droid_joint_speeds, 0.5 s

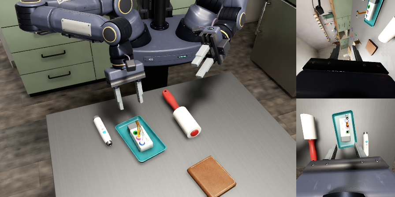R joints 52 63 86 110 90 -78 38, 502 -204 113, 33 9 -94, 29 -96 1, 56. L joints -27 27 -15 122 137 38 -93, 521 -5 235, 69 -67 -28, 1 40 -92, 38. Torso joints 539. Camera 1110 -258 710, -71 13 -69, 17 99 1

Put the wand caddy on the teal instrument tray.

[0.00, -0.02, 0.02, 0.00, 0.03, -0.01, 0.00, 0.49, 0.00, 0.00, 0.00, 0.00, 0.00, 0.00, 0.00, 0.66, 0.000]
